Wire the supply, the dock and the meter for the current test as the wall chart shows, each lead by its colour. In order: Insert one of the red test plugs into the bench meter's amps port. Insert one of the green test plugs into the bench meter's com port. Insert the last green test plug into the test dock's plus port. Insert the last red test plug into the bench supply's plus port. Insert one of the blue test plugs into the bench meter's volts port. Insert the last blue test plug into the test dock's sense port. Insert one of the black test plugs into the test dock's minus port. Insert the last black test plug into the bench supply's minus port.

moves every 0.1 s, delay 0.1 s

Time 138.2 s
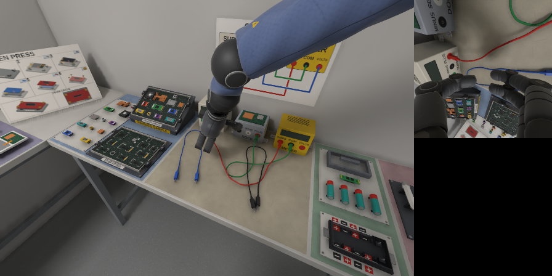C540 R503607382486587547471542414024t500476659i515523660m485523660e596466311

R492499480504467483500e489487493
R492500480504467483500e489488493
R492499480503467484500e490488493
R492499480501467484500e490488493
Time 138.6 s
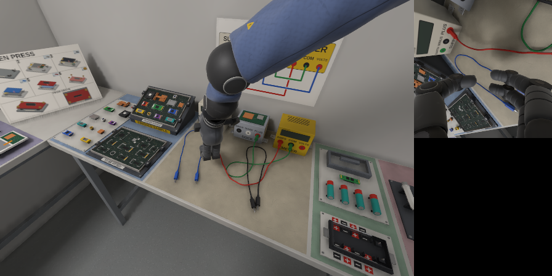C540 R500607372485588545533547418024t500476659i515523660m485523660e589458307

R492499481497467484500e490490494
R491500481494466484500e487491495
R491502482490465485500e483492497
R491506482486464485500
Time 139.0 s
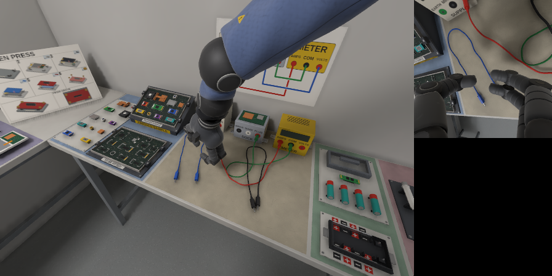C540 R497607363487594530579529445024t500476659i515523660m485523660e582453304

R491511483485466485500
R492515485485469487500
R494517489487476491500e467507512
R496515492490484494500
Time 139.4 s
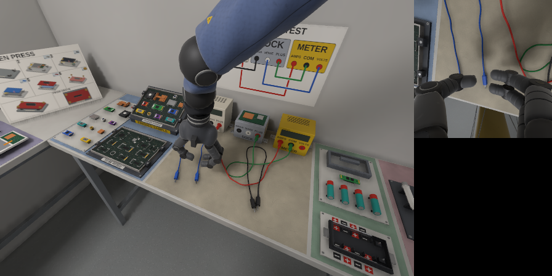C540 R494613357496600508598506480024t500476659i515523660m485523660e571453306

R497510495494491496500
R499506498
R500502500
R500500499
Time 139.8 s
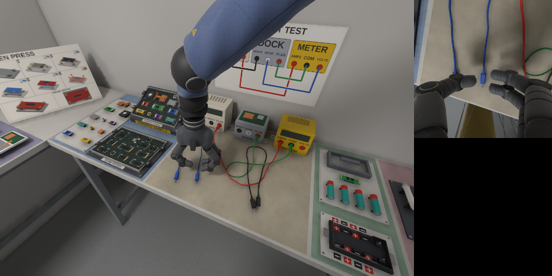C540 R494617355500600500600500491024t500476659i515523660m485523660e563456309

hold
hold
hold
R499504499e506508507
R500510498e510515512
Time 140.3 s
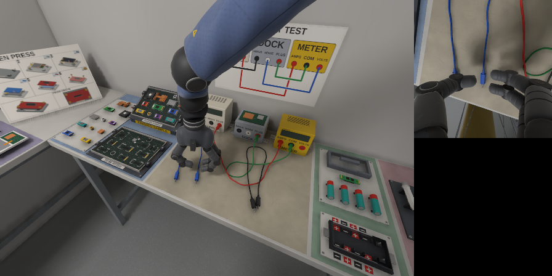C540 R494617355500600500600500491024t500476659i515523660m485523660e564457310

R501514498e513520516
R501514498e509517514
R500513498
R499512498
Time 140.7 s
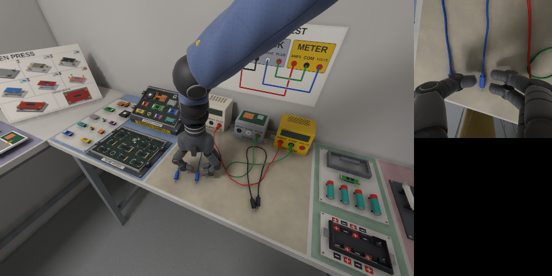C540 R494623354500600500600500491024t500476659i515523660m485523660e567462315

R499508498e504511508
R500505499e508512508
hold
hold
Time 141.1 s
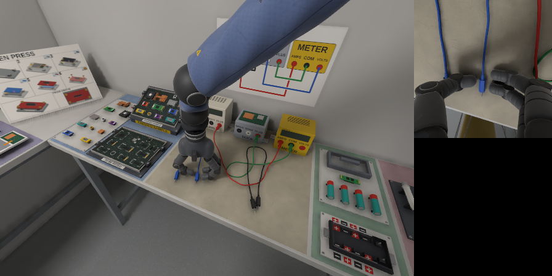C540 R494627354500600500600500491024t500476659i515523660m485523660e569467318

R499499499
hold
hold
hold
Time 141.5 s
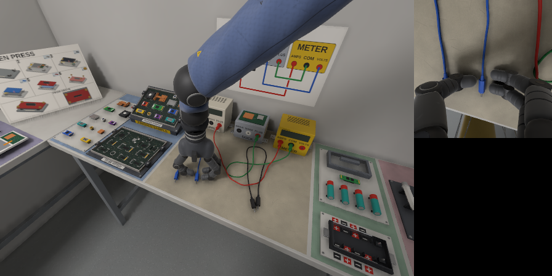C540 R494627354500600500600500491024t500476659i515523660m485523660e569467318

R499500500t500505500i500495500m500495500
hold
Ri500495500m500495500
R500500499t500503500i500495500m500495500
Rt500503500i500495500m500495500
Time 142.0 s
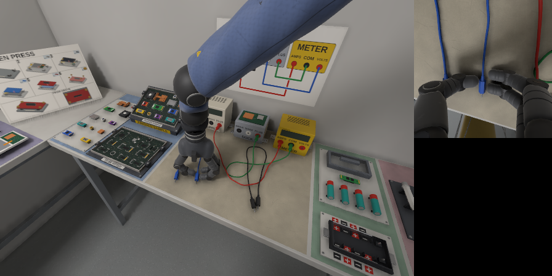C540 R494627354500600500600500491014t500481659i515517660m485517660e568467318

Rt500503500i500495500m500495500
Rt500504500i500495500m500495500
Rt500499500i500495500m500500499
Ri500495500m500501500
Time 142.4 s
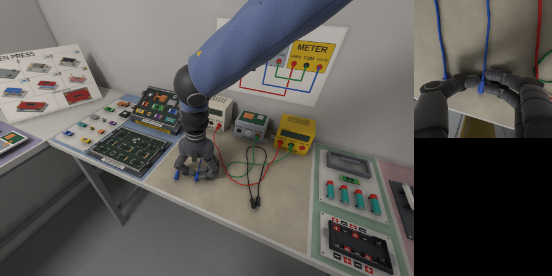C540 R494627354500600500600500491007t500483659i515512660m485514660e569467318

Ri500495500
Ri500495500
Ri500495500
R498499499i500498500
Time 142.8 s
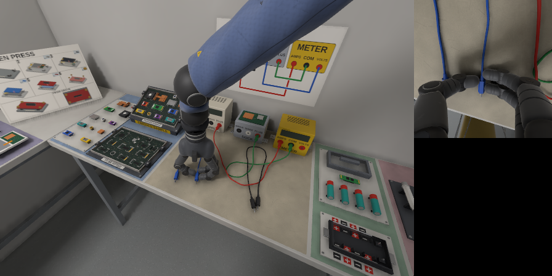C540 R494627354500600500600500491007t500481659i515508661m485514660e569467318

R498497499t500505498i500498498m500497498
R499493499i500498498
R500489499m500497499
R500487500
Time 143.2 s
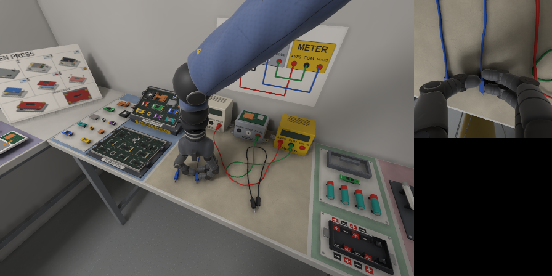C540 R494625354500600500600500491005t500484658i515507660m485514660e569465317

R499488500
R499492499m500497499
Rt500503499i500497499
hold
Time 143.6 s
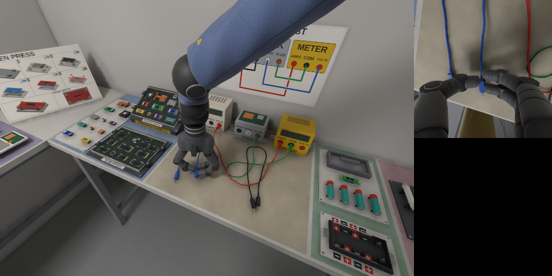C540 R494622354500600500600500491004t500484658i515507660m485513660e570464316

hold
hold
R500495500500501500500
R502490500501503501500m500497499
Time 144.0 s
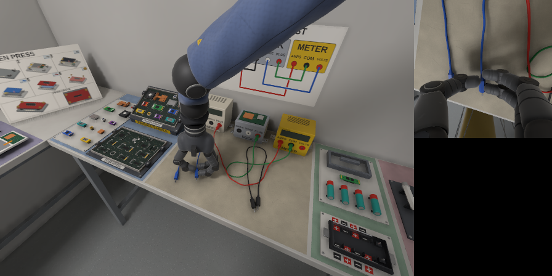C540 R494621354500600500600500491004t500484658i515507661m485513660e570463315

R508483500504509503500
R515477500507516505500t500504499
R524474500511525508500e547488478
R530475500514531510500
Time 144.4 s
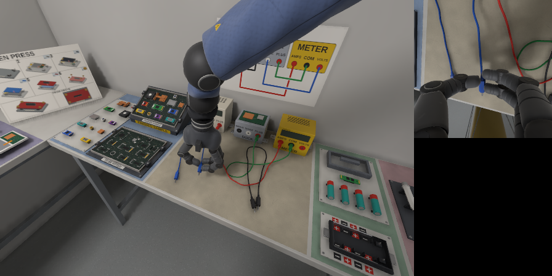C540 R499614355495600508596507473004t500484659i515507661m485513660e579460311

R532480500516534512500i500496498
R532488501516535513500e547500480
R531495502513535513500m500496498e536503486
R531498503509535513500e529505490
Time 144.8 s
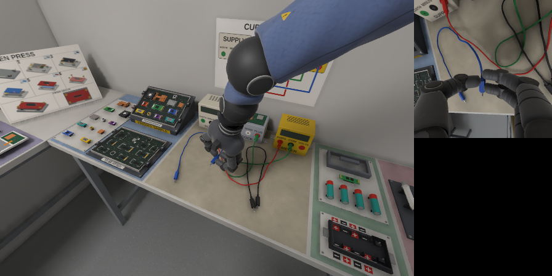C540 R515607357488592538562537431003t500484659i515507661m485513660e604457300

R531500503504535513500e526506491
R531500503500534513500e524506491
R531499504499534513500e524506491
R532499504498533513500e525507490
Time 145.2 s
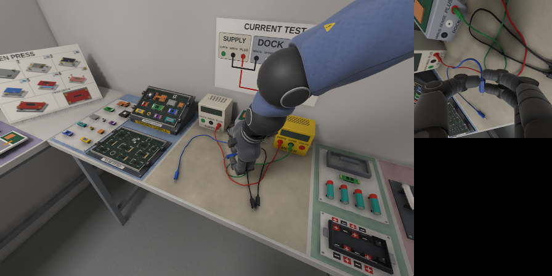C540 R527607358491589545518546413003t500484659i515507661m485513660e613459297

R532499503498533513500
R531499503498533513500
R531499504498534513500e523508489
R531499504499534513500e522507488
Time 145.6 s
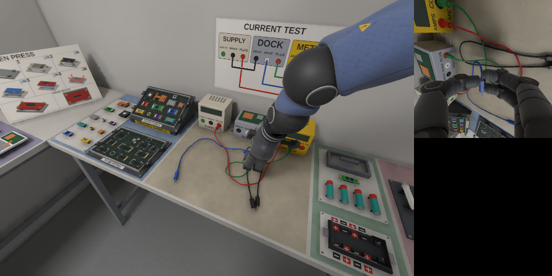C540 R544607360496589546458540419003t500484659i515507661m485513660e626463291

R531499503500533513500e523507488
R531499503500533514500e524508487
R531498504499533515500
R532499504497533515500
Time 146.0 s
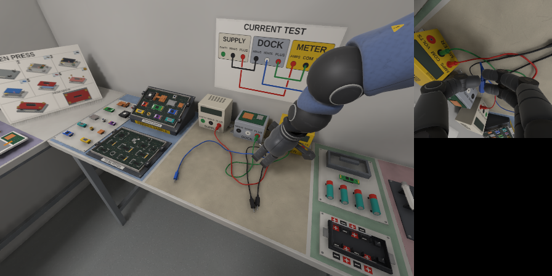C540 R556607362499589546421528446003t500484659i515507661m485513660e634465286

R532499504495533518500e537519478
R532499504493532521500e545525471
R533502504489531525500e553535465
R533506504487530528500e556544463
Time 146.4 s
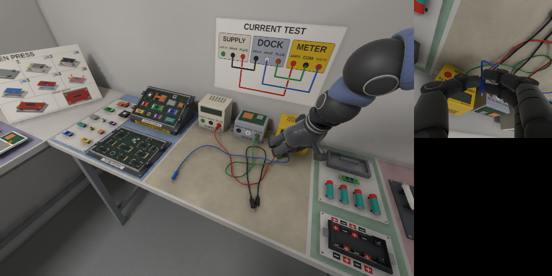C540 R572607364491593537400492496003t500484659i515507661m485513660e655476273

R532512504486528528500e552549466
R529515504486525527500e544550470
R521516503488519522500e533544478
R514515502492512515500e522534486
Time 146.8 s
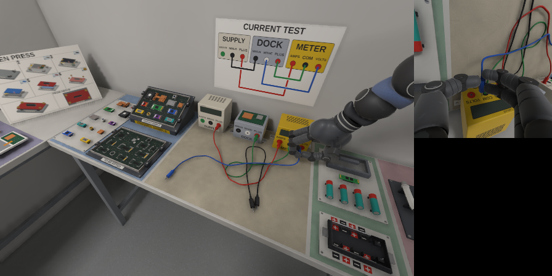C540 R584614365466591526417458537003t500484659i515507661m485512660e673496260

R507510503496506508500
R502505503499502504500t500505497i500495497m500496498
R500502502
R499500500500500500500
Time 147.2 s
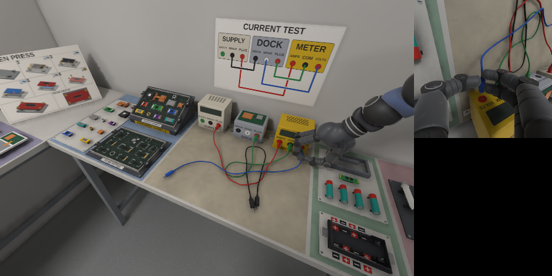C540 R586618366460588524423453543003t500485659i515507661m485512660e676502259

Rt500506497i500494497m500495498
hold
Rt500507496i500493496m500494497
hold
Rt500508496i500493496m500493497
Rm500493496
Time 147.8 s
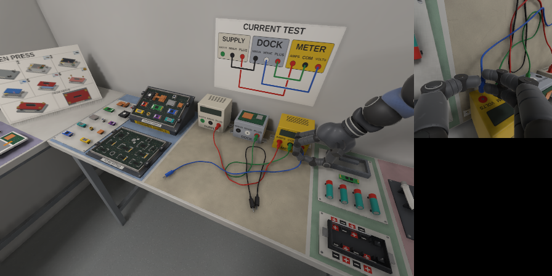C540 R586618366460588524423453543002t500485659i515507661m485512660e676502259

R499498500t500509495i500492495
R500498502501498499500t500510495i500491495m500492496
R501498505501496499500
R501499505501495499500t500511494m500491495
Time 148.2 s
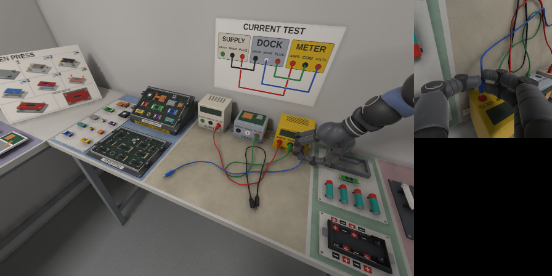C540 R587617367460588524421453540002t500485659i515507661m485512661e676502260

R500499504501496499500i500490494
R500499503
R499500502t500512493i500489494m500490495
R499502503
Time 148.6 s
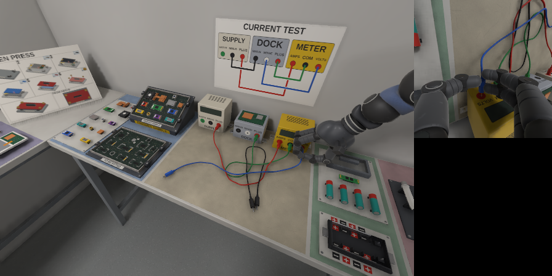C540 R587618369460589523420454537002t500485659i515507661m485512661e675502261

R499503504t500513492i500488493m500489494
R499501503
R499498502
R500497502t500514491i500487492m500488493
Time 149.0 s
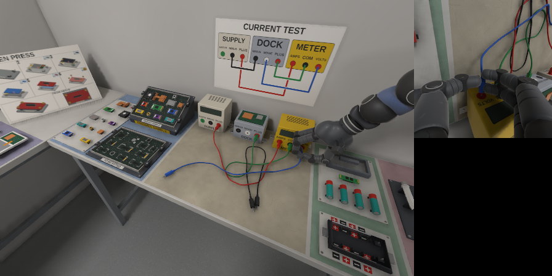C540 R587619370460589523420454537001t500485659i515506661m485512661e675502262

Rt500515491
R500498502m500487493
Rt500516490i500486491m500487492
R500498501m500486492
